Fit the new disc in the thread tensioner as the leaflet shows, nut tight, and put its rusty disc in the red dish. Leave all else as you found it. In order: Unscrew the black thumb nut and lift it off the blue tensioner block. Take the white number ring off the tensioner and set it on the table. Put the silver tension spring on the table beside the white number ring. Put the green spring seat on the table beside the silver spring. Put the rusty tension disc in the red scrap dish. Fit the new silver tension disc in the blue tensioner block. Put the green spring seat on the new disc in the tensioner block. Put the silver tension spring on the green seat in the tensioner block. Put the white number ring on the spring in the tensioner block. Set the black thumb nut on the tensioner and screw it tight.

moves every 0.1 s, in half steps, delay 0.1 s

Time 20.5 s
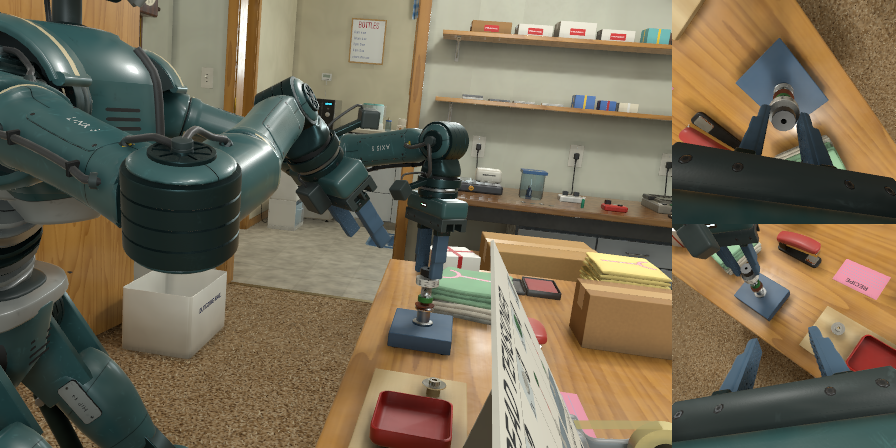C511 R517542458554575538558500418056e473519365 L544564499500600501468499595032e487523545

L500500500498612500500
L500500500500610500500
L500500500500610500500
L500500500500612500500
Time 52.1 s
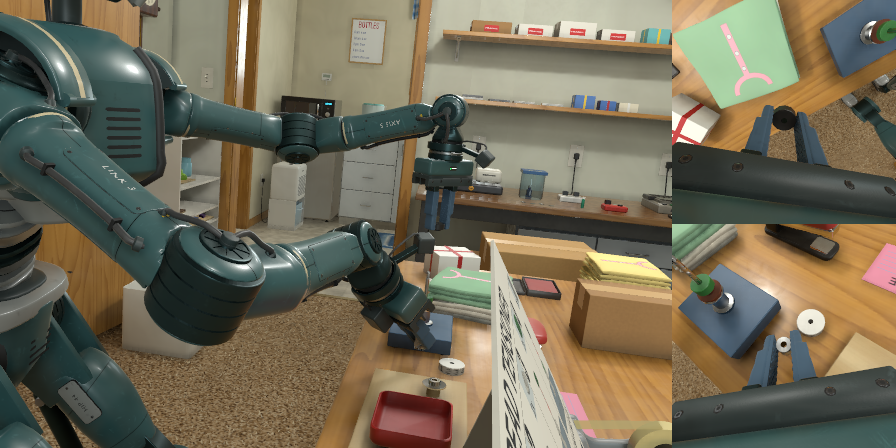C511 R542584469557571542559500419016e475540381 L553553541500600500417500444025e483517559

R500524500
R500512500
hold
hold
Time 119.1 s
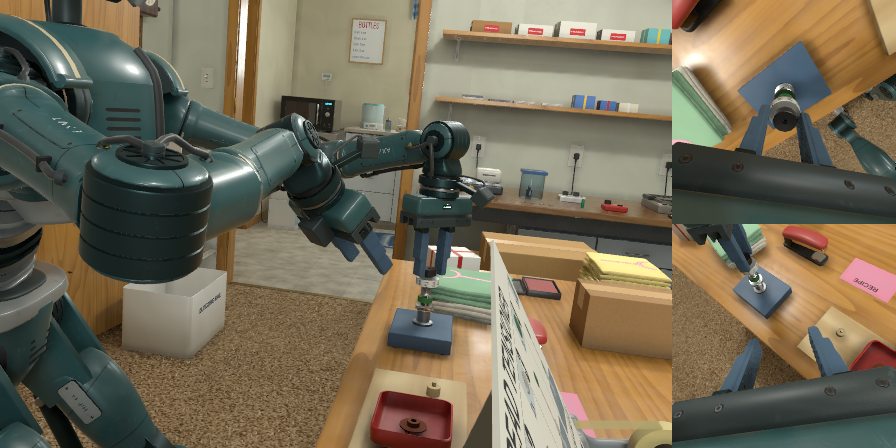C511 R518550456554571545564500423056e468520359 L545564499500600501414501450032e486527542

hold
hold
L502500502
L502500502500508500500
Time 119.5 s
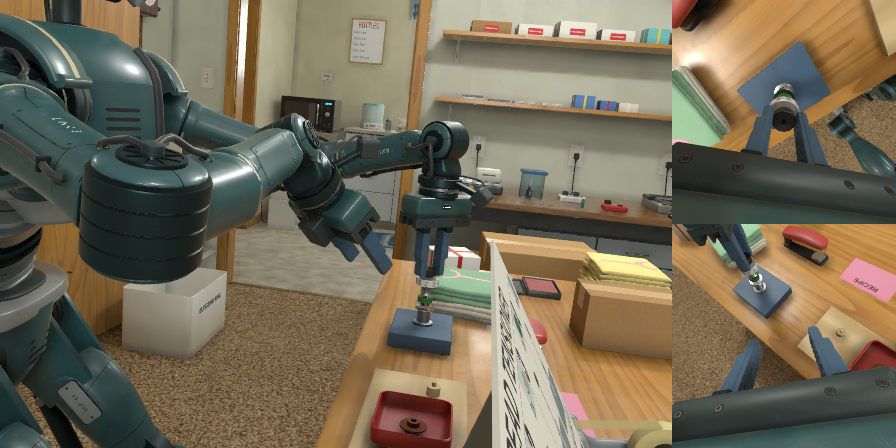C511 R518550456554571545564500423056e468520359 L544564499500600501414500450025e486527542

L502500502500546500500
L502500502500586500500
L502500502500606500500
L502500502500610500500
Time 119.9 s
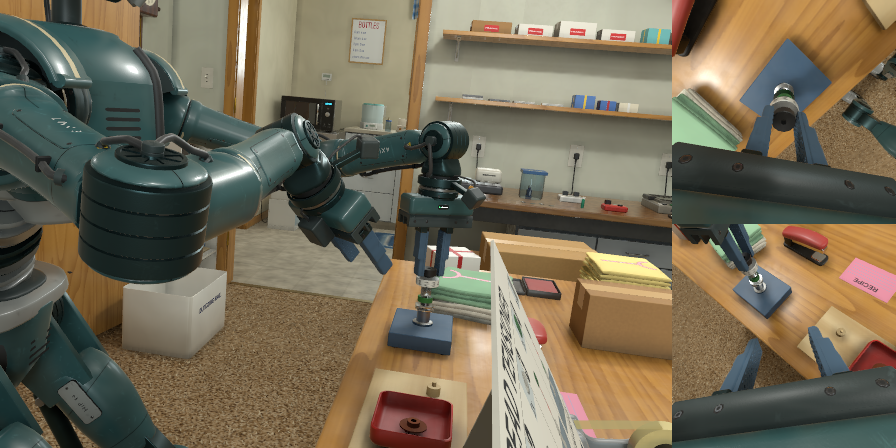C511 R518550456554571545564500423056e468520359 L544564499500600501402500480025e486525543

L502500502500612500500
L502500502500612500500
L502500502500612500500
L502500502502612500500
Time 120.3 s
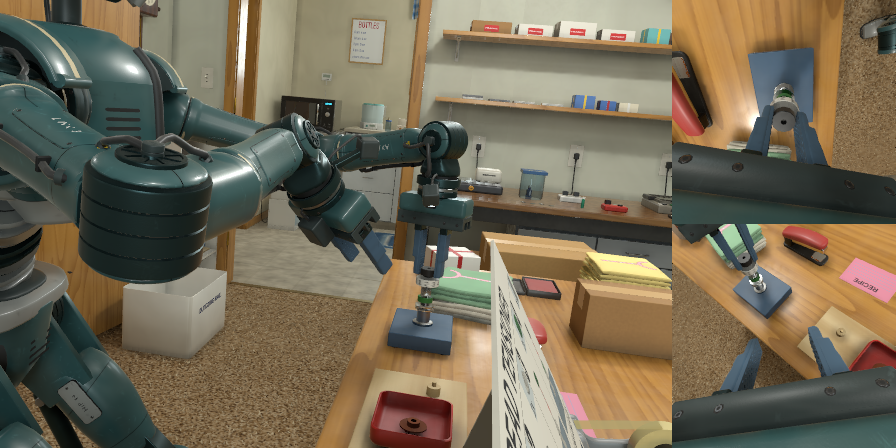C511 R518550456554571545564500423056e468520359 L544564499500600500412500548025e487523545

L504500501502612500500
L504500501502612500500
L504500501500612500500
L504502501500612500500
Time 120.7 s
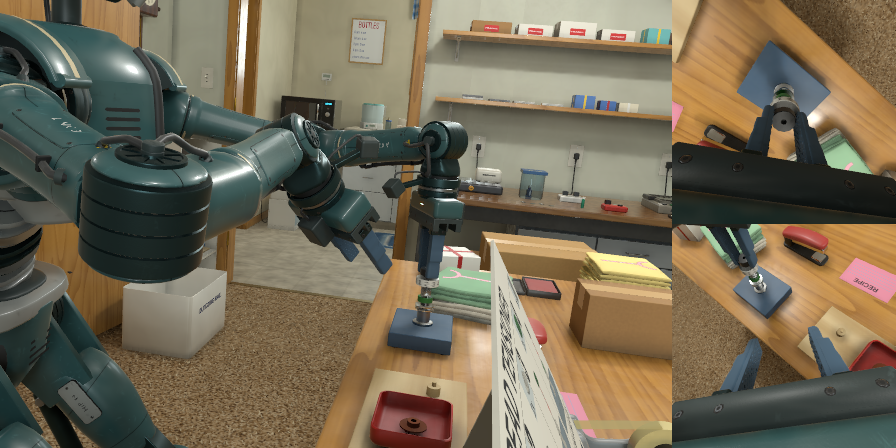C511 R518550456554571545564500423056e468520359 L544564499500600500486500599025e487520546

L504502501500614500500e500498500
L502502500500612500500
L502502498500612500500
L502502498500612500500
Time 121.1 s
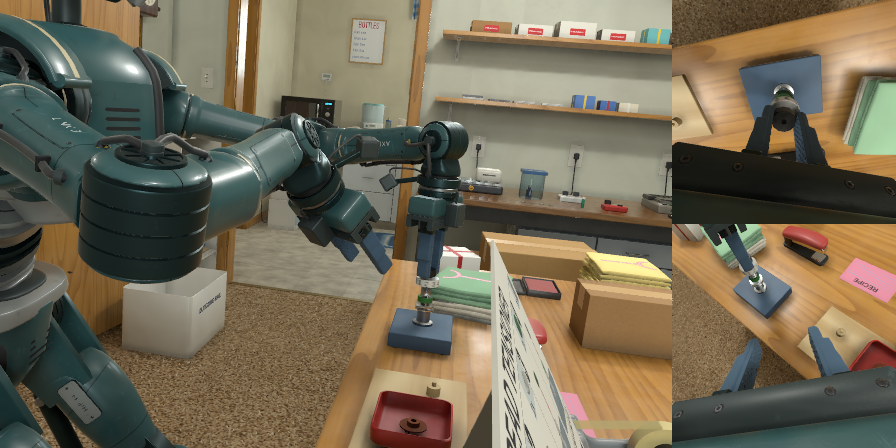C511 R518550456554571545564500423056e468520359 L544564499500600500563500578025e487519546

L502502498500612500500
L502500498500612500500
L502500498500612500500
L500500498500612500500
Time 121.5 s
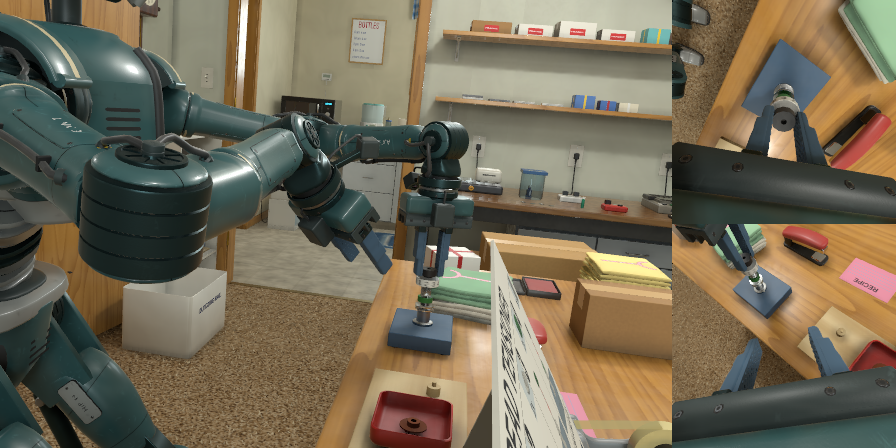C511 R518550456554571545564500423056e468520359 L544564499500600501598500518025e487517547

L500500498500612500500
L500500498500612500500
L500500498500612502500
L500500498500612502500
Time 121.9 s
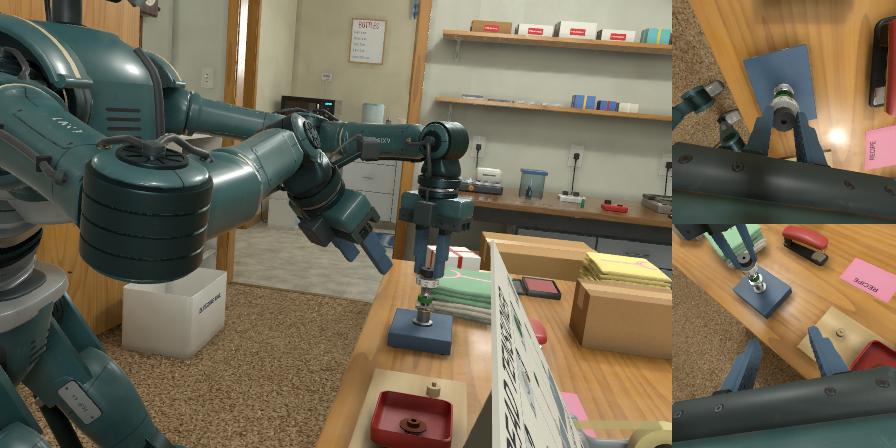C511 R518550456554571545564500423056e468520359 L545564499501600501573500432025e487515547

L500500500500610500500
L498500500500610500500
L498500500500610500500
L498500500502604500500
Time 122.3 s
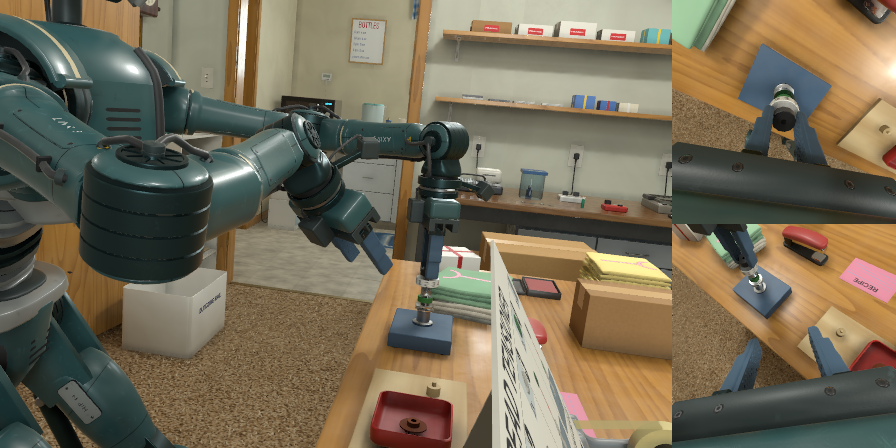C511 R518550456554571545564500423056e468520359 L545564499500600500500500400025e487514547

L498500500502566500500
L500500502502524500510
L500502502500504500508
hold
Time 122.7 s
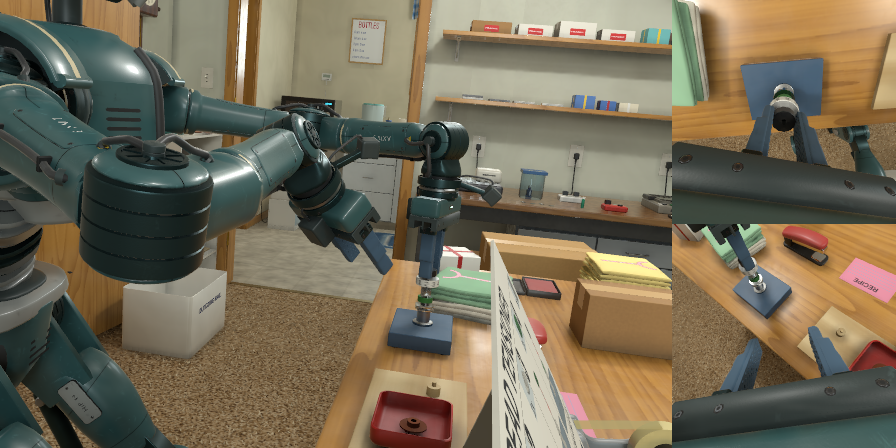C511 R518550456554571545564500423056e468520359 L545564499500600500452500412028e488513548

hold
L500500500
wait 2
L500500500500454500500
L500500500500408500500
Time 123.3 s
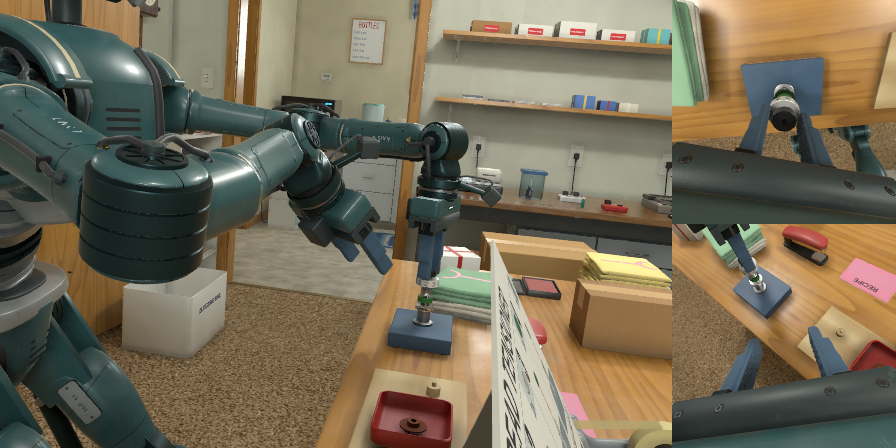C511 R518550456554571545564500423056e468520359 L545564499501600500452500412033e487513548

L500500500500390500500
L500500500500390500500
L500500500500390500500e498512498
L500500500500390500500
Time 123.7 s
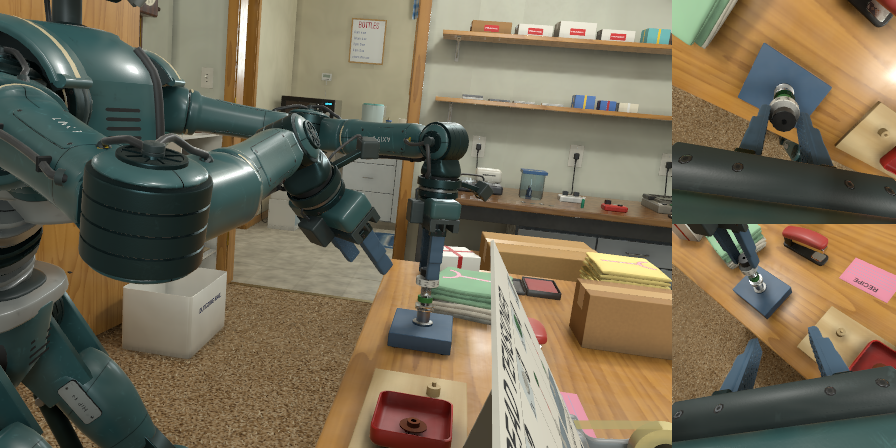C511 R518550456554571545564500423056e468520359 L545564499501600501523500403033e487514547

L500500500500390500500
L500500500500390500500
L500500500500390500500
L500500500500388500500
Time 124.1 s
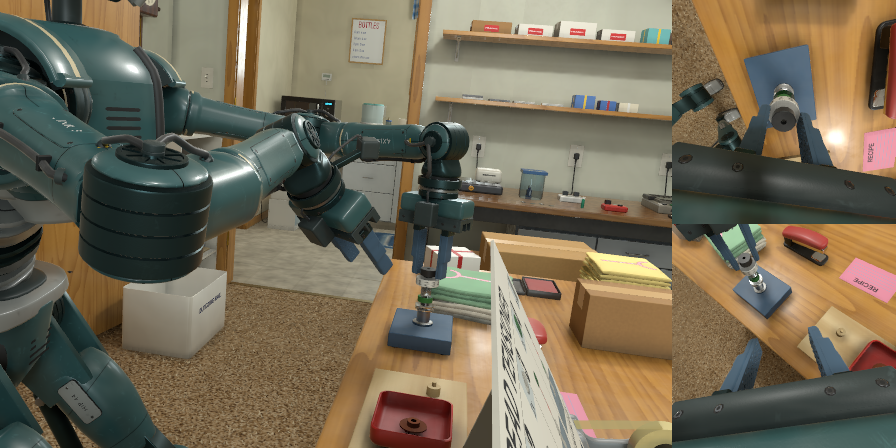C511 R518550456554571545564500423056e468520359 L545564499500600501581500442033e487516547

L500500498500388498500
L500500498500390498500
L500500500500390500500
L500500500500390500500
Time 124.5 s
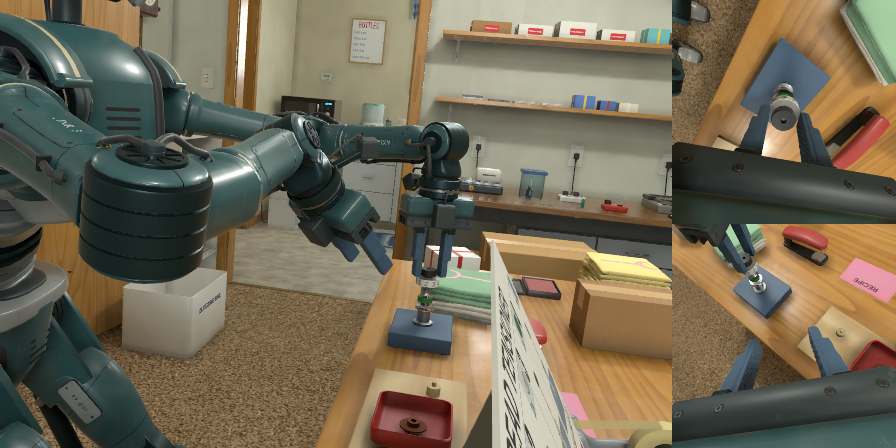C511 R518550456554571545564500423056e468520359 L545564499500600501598500520033e487517546

L500500500500388500500
L500500500500390498500e498514498
L500500500500390498500
L500500500500390500500
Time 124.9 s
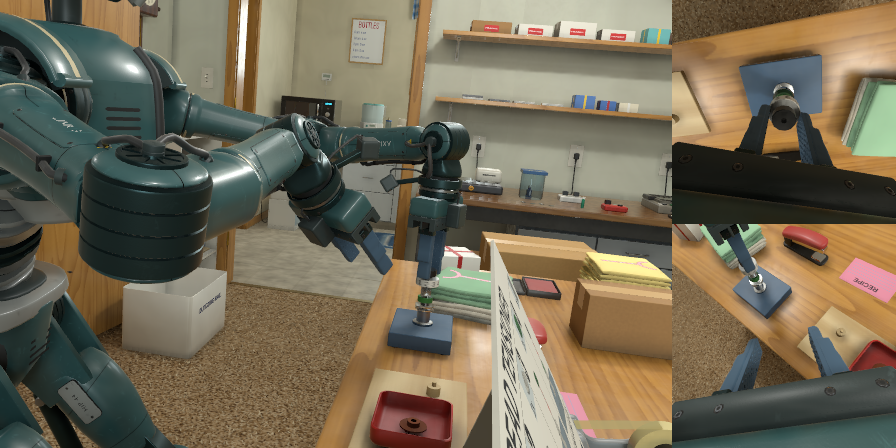C511 R518550456554571545564500423056e468520359 L545564499500600501544499590033e487519546

L500500502500390500500
L500500500500388500500
L500500500500388498500
L500500500500388500500
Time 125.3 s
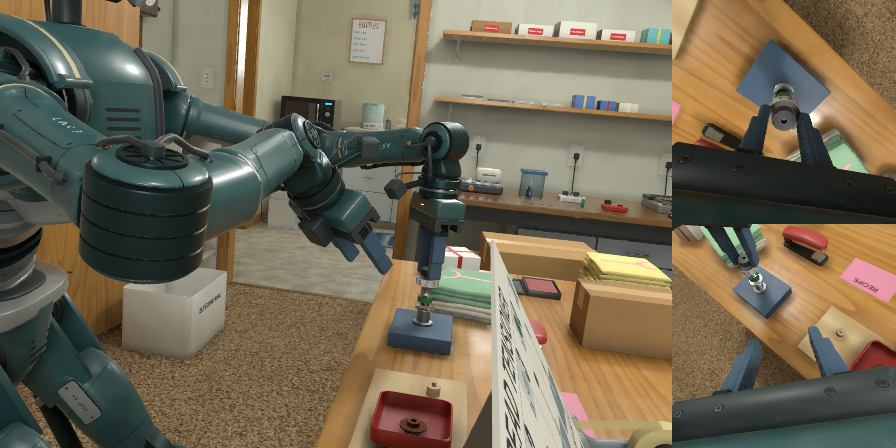C511 R518550456554571545564500423056e468520359 L545564499500600501474499597033e487521545

L500500500500390500500
L500500500500390500500e498518491
L500500498500390498500
L500500500500390500500
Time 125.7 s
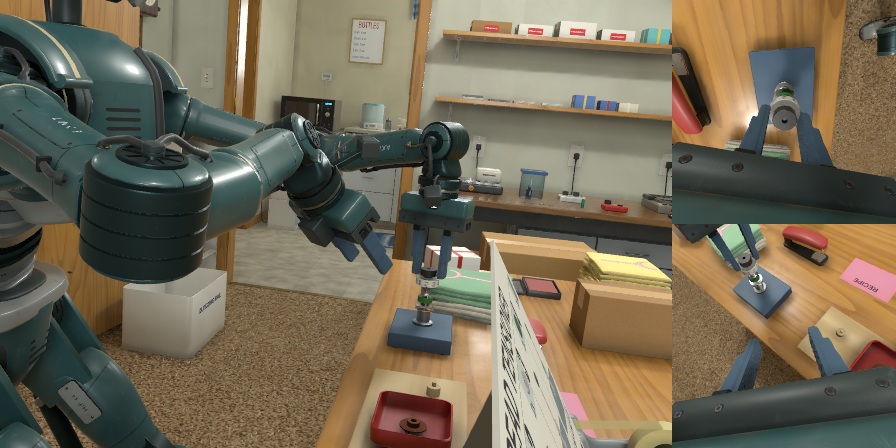C511 R518550456554571545564500423056e468520359 L545564499500600501411500546033e487524544

L500498500500388500500
L500500500500396500500
L500500500500436500500
L500500500500476500500
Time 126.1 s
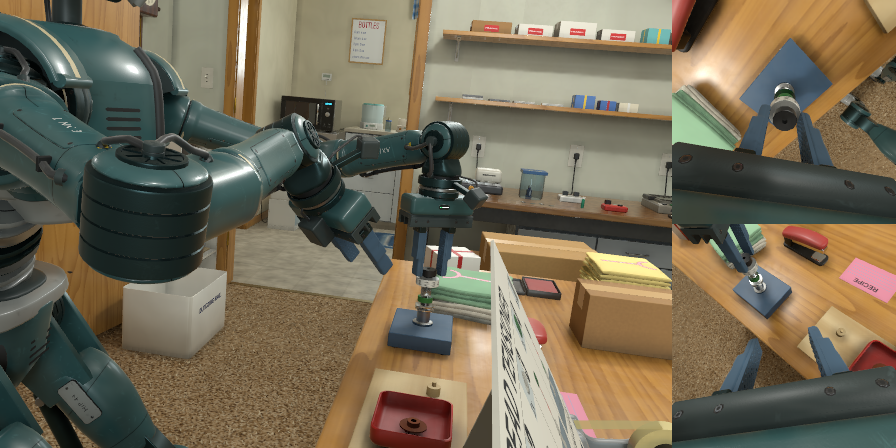C511 R518550456554571545564500423056e468520359 L545564499500600501409500459033e486526543

hold
L500500500500500500479
hold
L500500500
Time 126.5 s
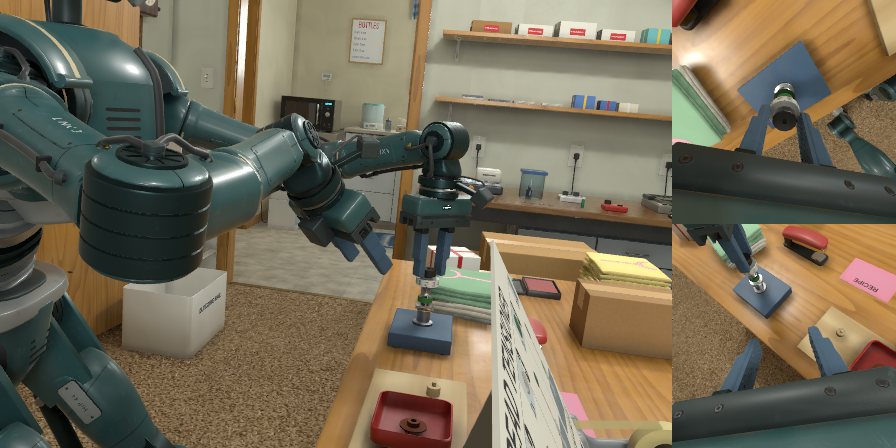C511 R518550456554571545564500423056e468520359 L545564499500600501414500449033e486527542

hold
L502500500500508498500
L502500500500546498500
L502502500500588500500
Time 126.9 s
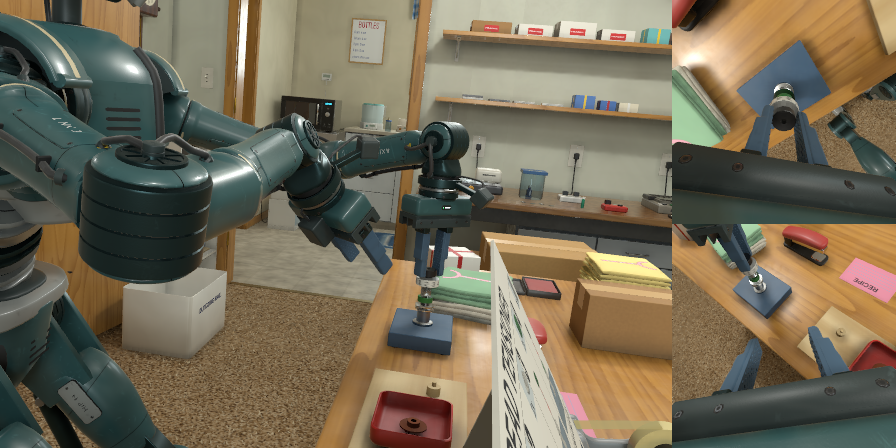C511 R518550456554571545564500423056e468520359 L544564499500600501413500451026e486527542

L502502500500606500500
L502502500500612500500
L502502500500612500500
L502502500500612500500
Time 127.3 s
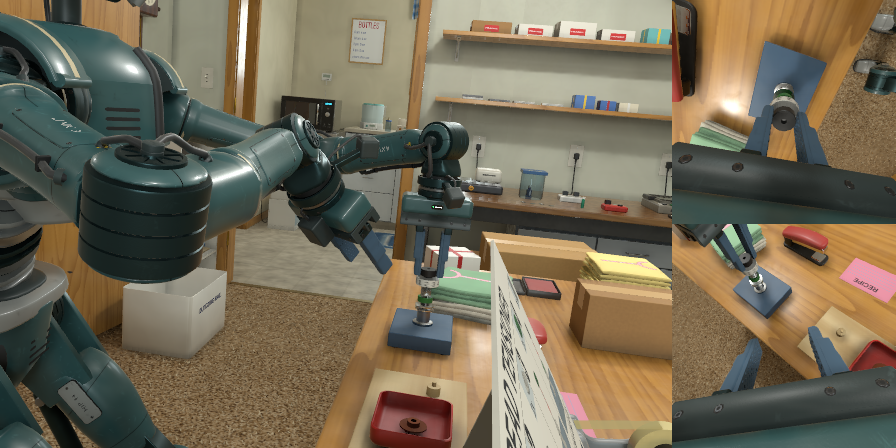C511 R518550456554571545564500423056e468520359 L544564499500600501402500521026e486524544

L502502500500610500500
L502502500500610500500
L502502500500612500500
L502502500500612500500
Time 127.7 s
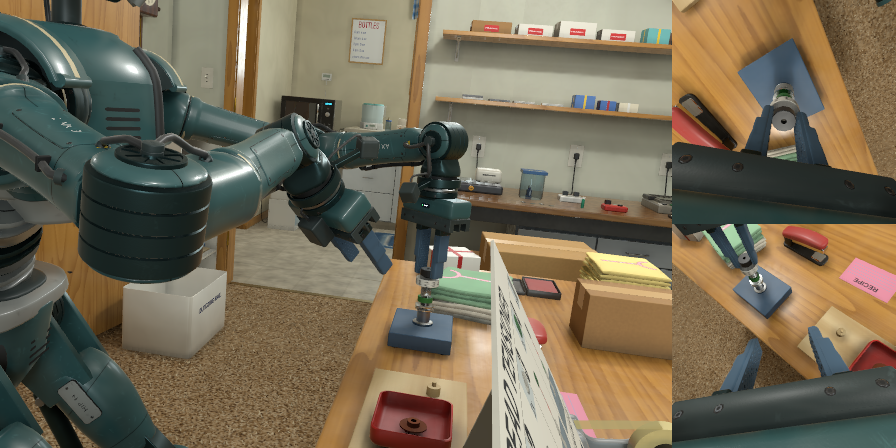C511 R518550456554571545564500423056e468520359 L544564499500600501448500585026e487521545

L502502500500612500500
L502502500500612500500
L502502500502612500500
L502502500502610500500
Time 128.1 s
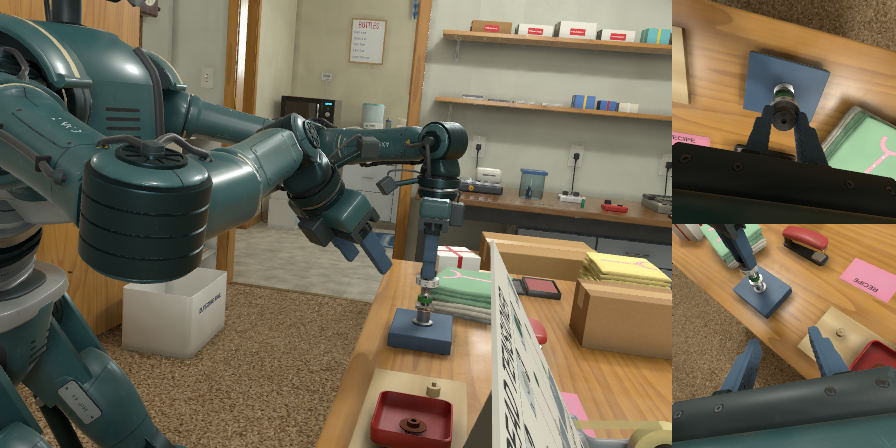C511 R518550456554571545564500423056e468520359 L544564499500600500527500596026e487519546

L502502500502612500500
L502502500502612500500
L502502500502612500500e500498498
L502502500500612500500
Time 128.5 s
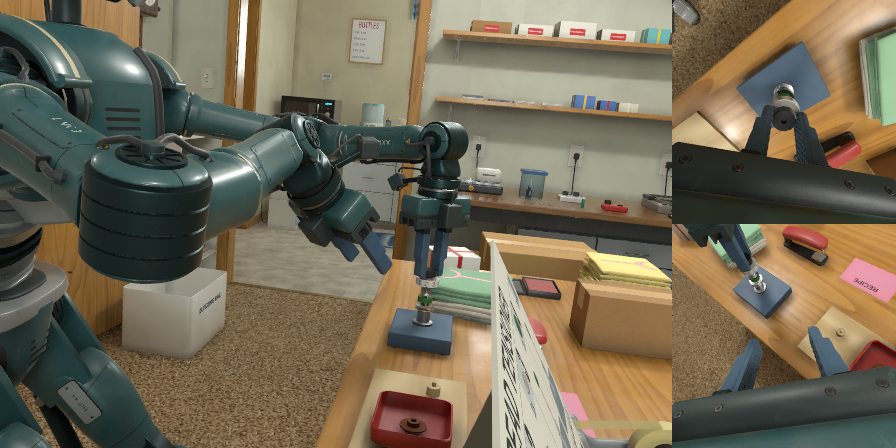C511 R518550456554571545564500423056e468520359 L544564499500600500589500546026e487517547

L500502498500612500500
L500502498500612500500
L500502500500610500500
L500502500500612500500
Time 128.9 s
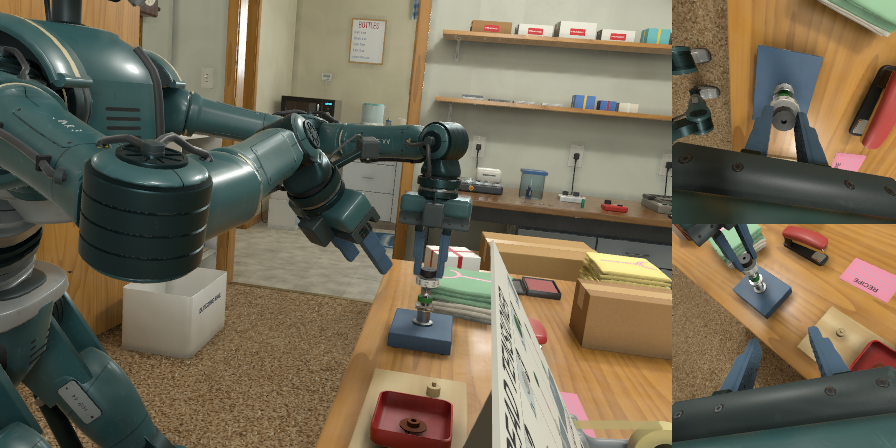C511 R518550456554571545564500423056e468520359 L545564499500600500597500476026e487516547

L500502500502610500500
L500502500502610500500
L500502500500610500500
L500502500500610500500
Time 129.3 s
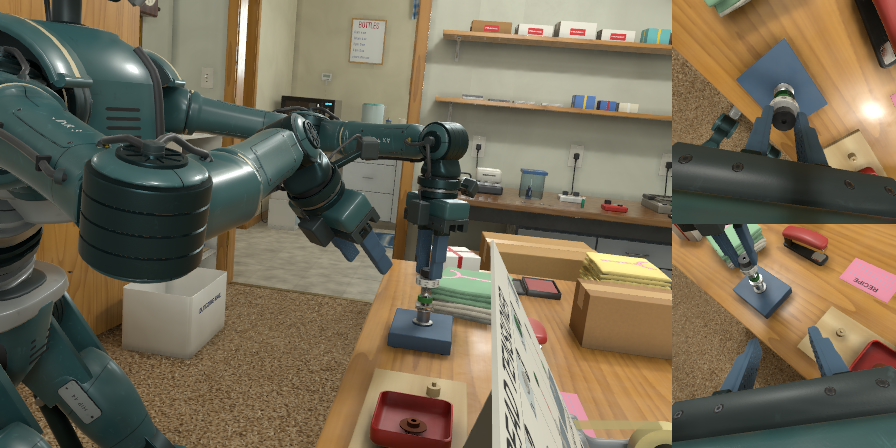C511 R518550456554571545564500423056e468520359 L545564499500600500539500408026e487514547

L500502500502612500500
L500500500502604500500
L500500500502566500500
L500500500502524500510
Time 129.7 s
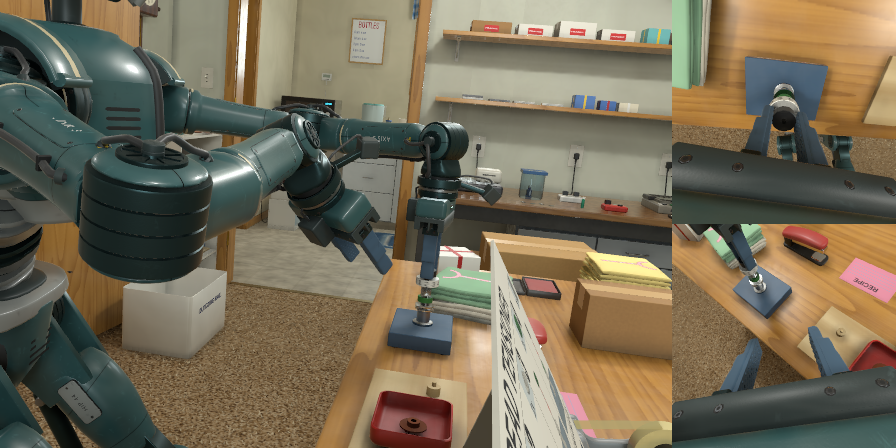C511 R518550456554571545564500423056e468520359 L545564499500600500470500405026e487513548

L500502500502504500507
hold
hold
hold
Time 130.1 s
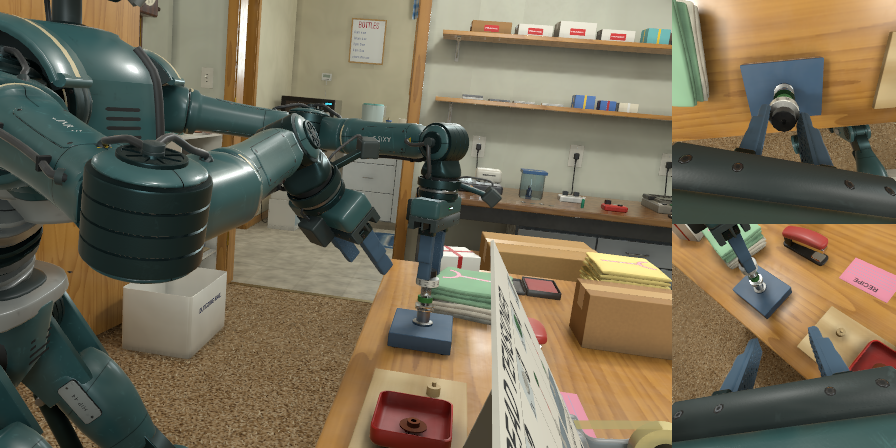C511 R518550456554571545564500423056e468520359 L545565499500600501452501412033e488513547

hold
L500500500500456500500
L500500500500414500500
L500500500500398500500
L500500500500396500500
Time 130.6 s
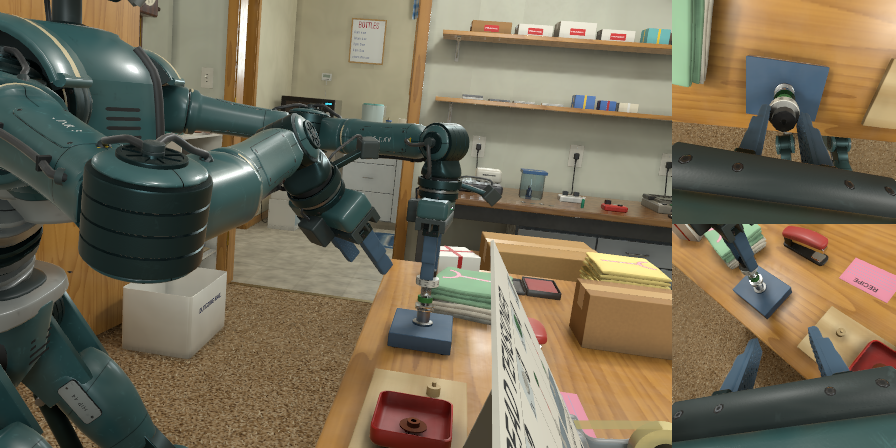C511 R518550456554571545564500423056e468520359 L545564499500600501481501402033e488513547

L500500500500396500500
L500500500500396498500e498514500
L500500500500396498500
L500500500500396500500
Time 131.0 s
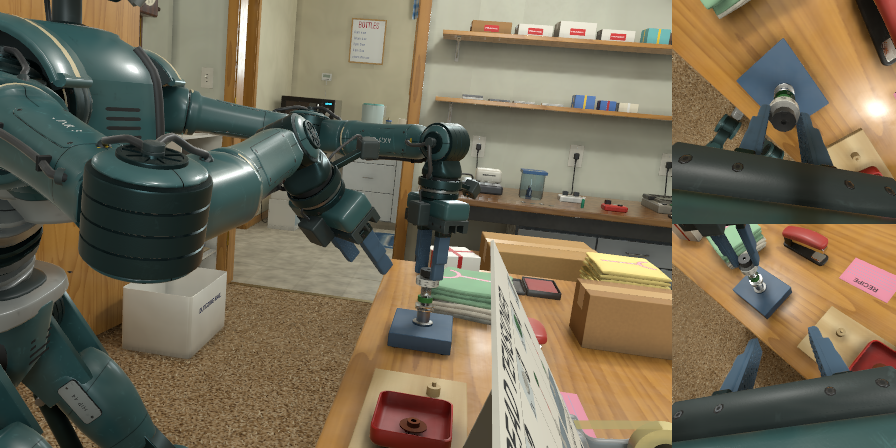C511 R518550456554571545564500423056e468520359 L545564499500600501555501416033e487515547

L500500500500396500500
L500500500500394498500
L500500500500394498500
L500500500500394500500
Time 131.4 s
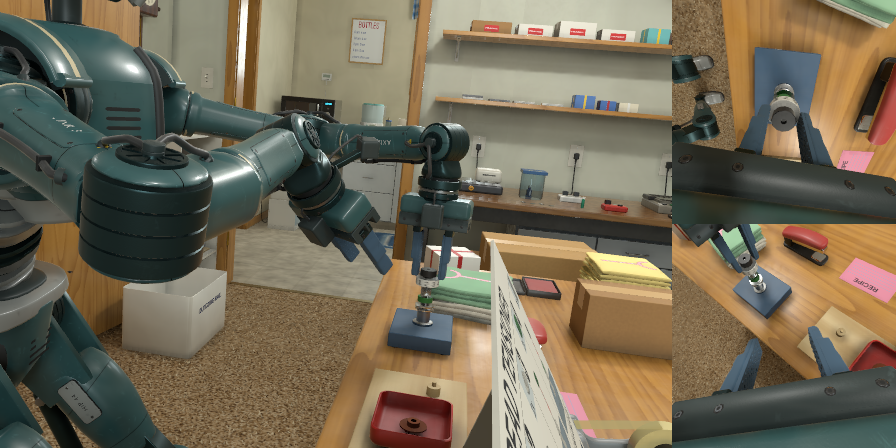C511 R518550456554571545564500423056e468520359 L545565499500600501598500478033e487516547

L500500500498396500500
L500500500500396498500
L500500500500396500500
L500500498500394500500
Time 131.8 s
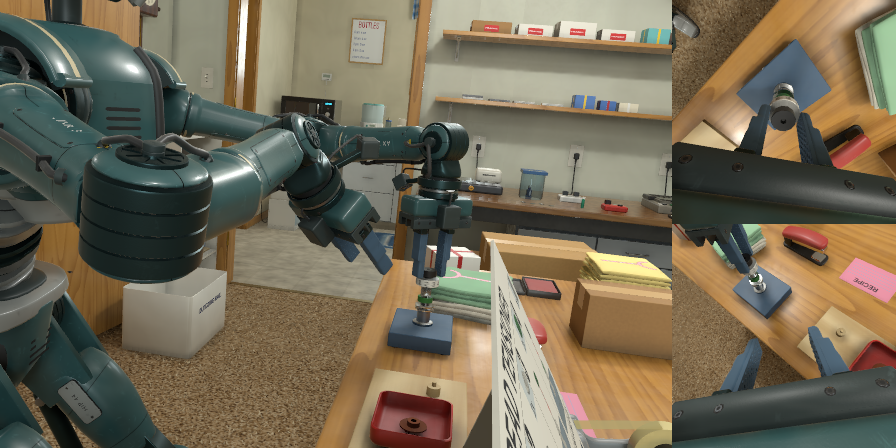C511 R518550456554571545564500423056e468520359 L545565499500600501585499553033e487518547

L500500500500396500500
L500500500500396500500
L500500500500396500500
L500500500500394498500e499516496
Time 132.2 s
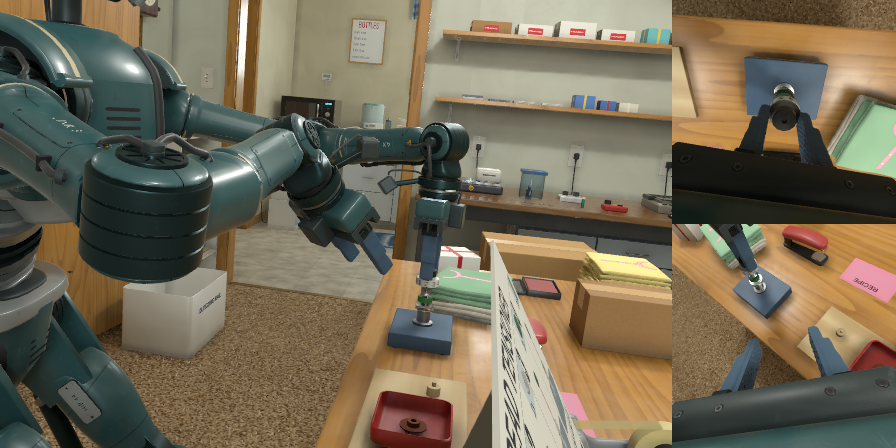C511 R518550456554571545564500423056e468520359 L545564499500600500523500597033e487519546

L500500500500396498500
L500500500500402500500
L500500500500438500500
hold
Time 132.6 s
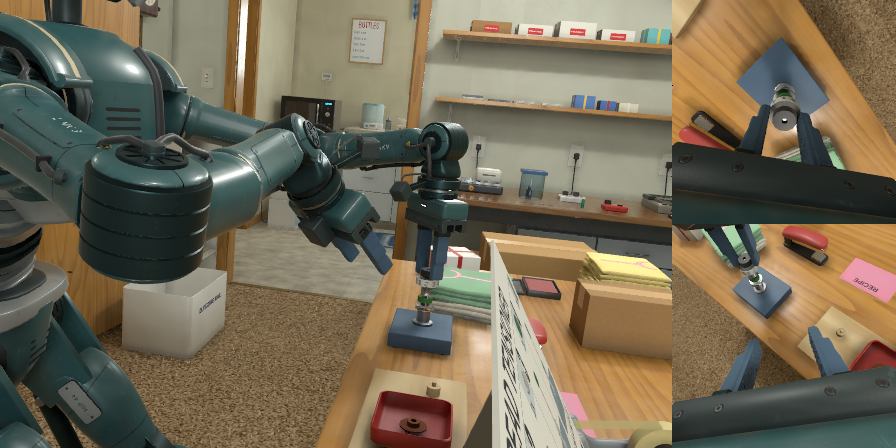C511 R518550456554571545564500423056e468520359 L545564499500600500450500587033e487522545

hold
L500500500500500500492
hold
L500500500500500500492
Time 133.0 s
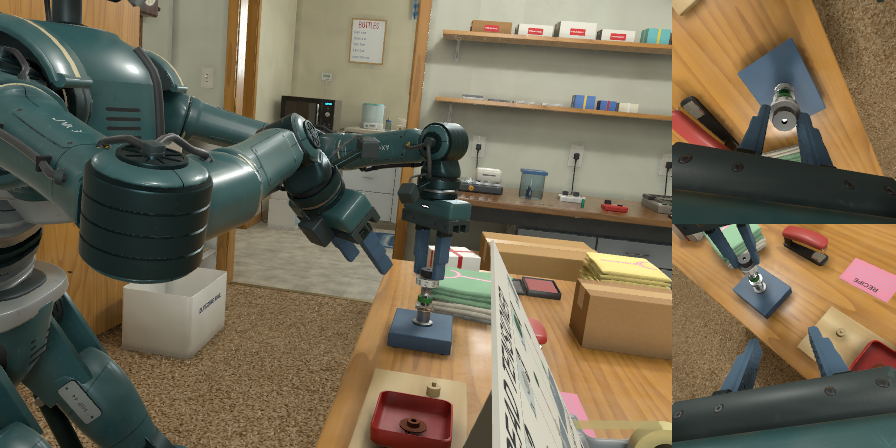C511 R518550456554571545564500423056e468520359 L545565499500600501442500581028e487522545

hold
L502500500500508500492
L502500500500544500500
L502500500500582500500
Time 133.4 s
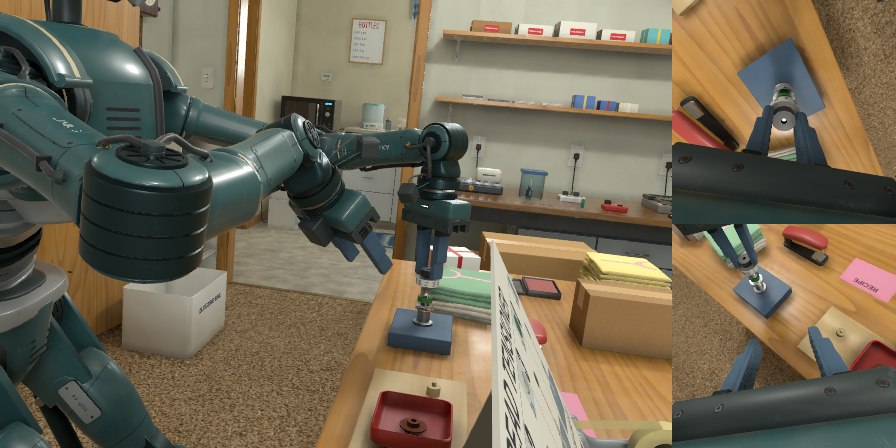C511 R518550456554571545564500423056e468520359 L544565499500600501443500582024e487522545

L500500500500602500500
L500500500500606500500
L500500500500604500500
L500500500500604500500
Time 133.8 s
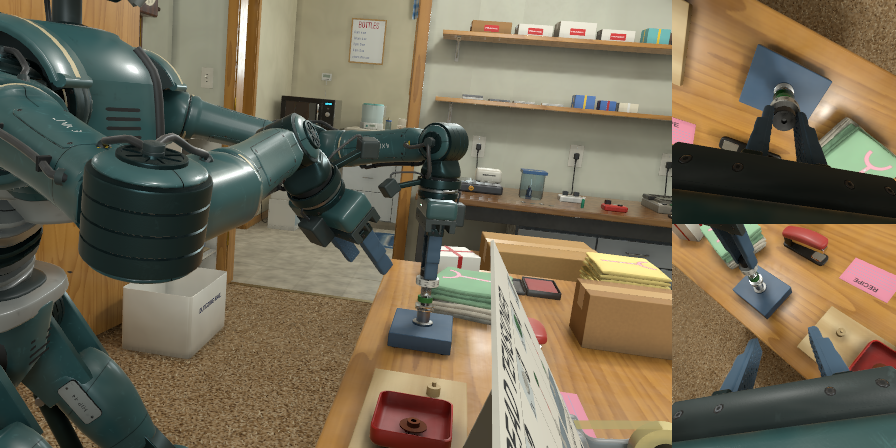C511 R518550456554571545564500423056e468520359 L545565499500600500507500600024e487520546

L500500500500606500500
L500500500502606500500
L500500500502604500500
L500500500500604502500
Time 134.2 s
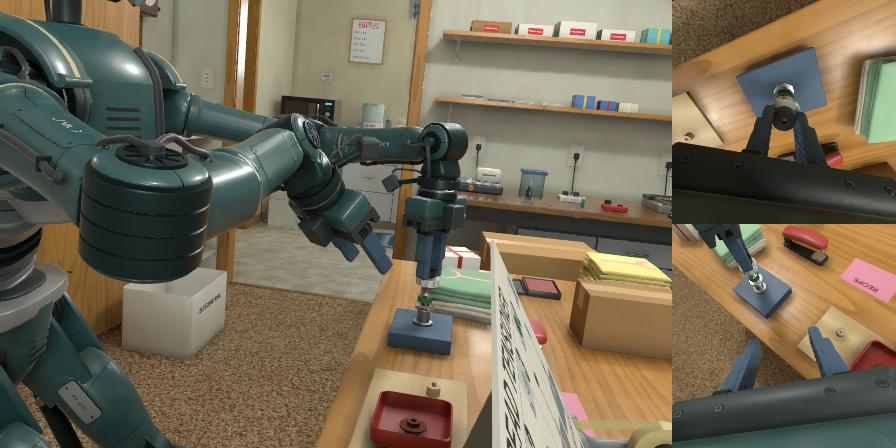C511 R518550456554571545564500423056e468520359 L545565499501600500569499573024e487518547

L500500500500606502500
L502500500500604500500
L502500500500604500500
L502500500500606500500
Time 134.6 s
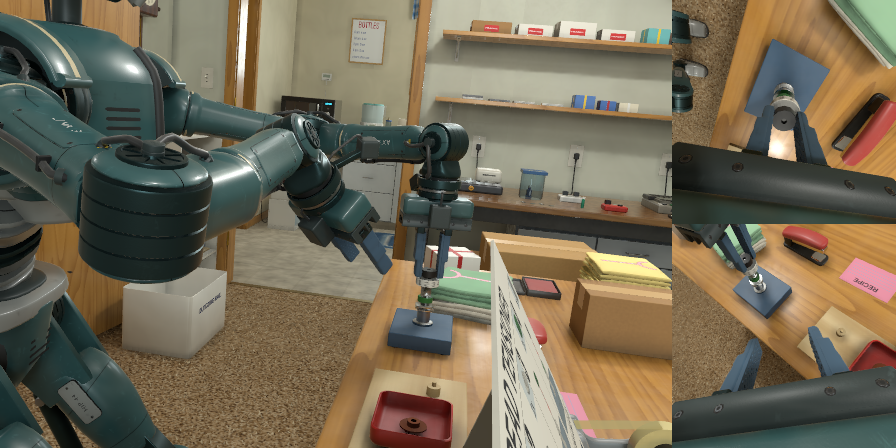C511 R518550456554571545564500423056e468520359 L544565499500600500600500494024e487516547

L502500500500606500500
L502500500500606500500
L502500500500610500500
L500500500500604500500
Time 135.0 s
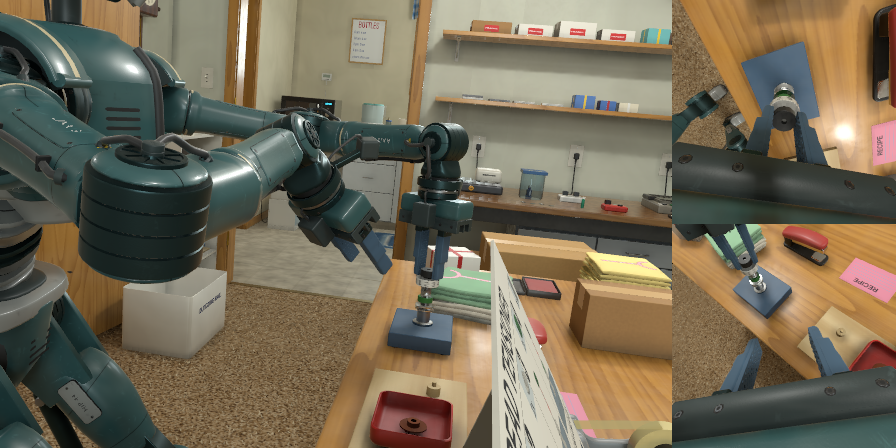C511 R518550456554571545564500423056e468520359 L545565499500600500569500427026e487515547

L500500500500566500492
L500500500500526500500
hold
hold
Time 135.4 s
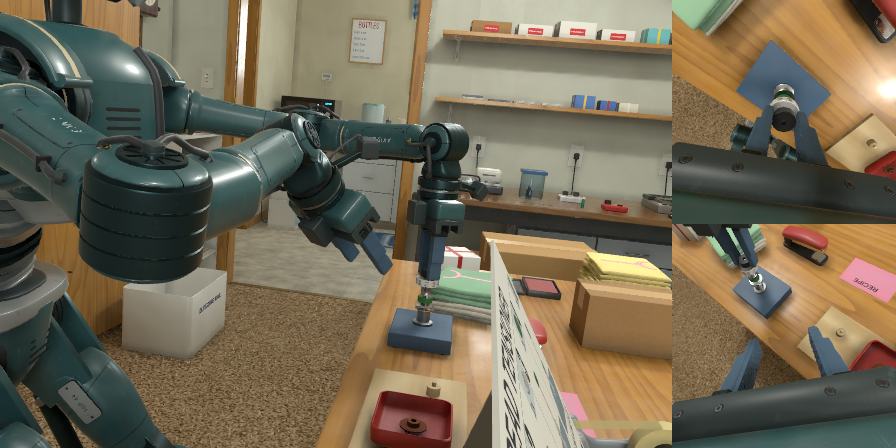C511 R518550456554571545564500423056e468520359 L545565499500600500526500404025e487514547

hold
hold
L498500500500542500500
L498500500502578500500
L500500500500560500500
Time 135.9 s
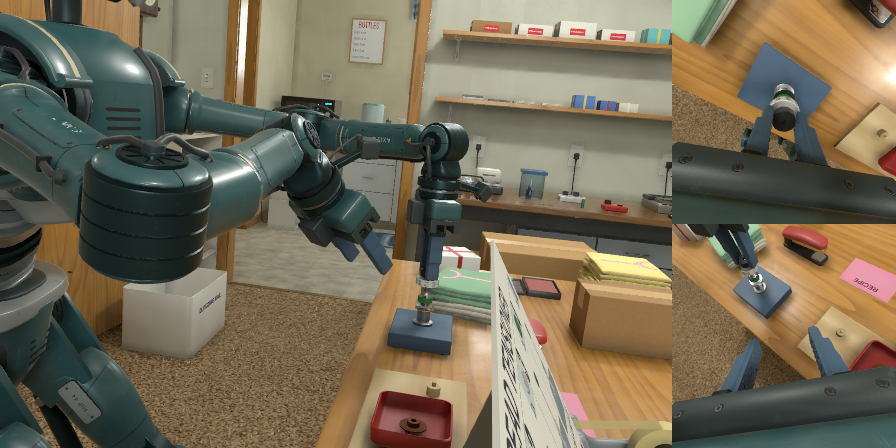C511 R518550456554571545564500423056e468520359 L545565499500600500507500400025e487514547

L500500500500526500500
hold
L500500500500502500492
L500500500500502500518
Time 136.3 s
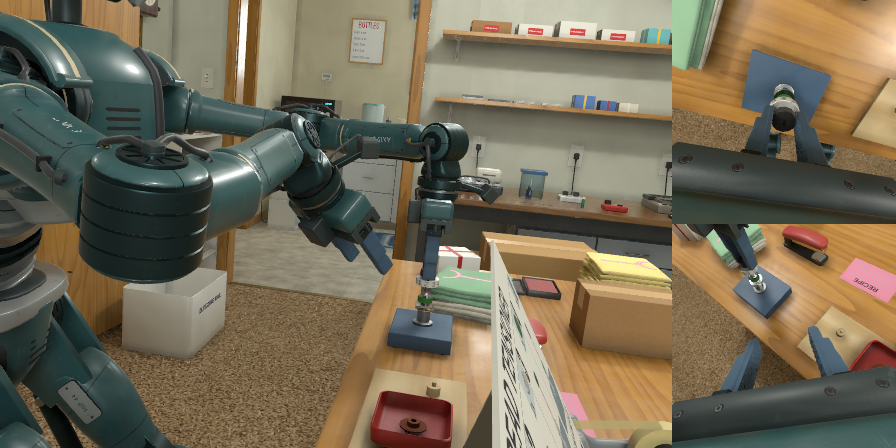C511 R518550456554571545564500423056e468520359 L545565499500600500489500401025e487513548

hold
hold
hold
L500496500
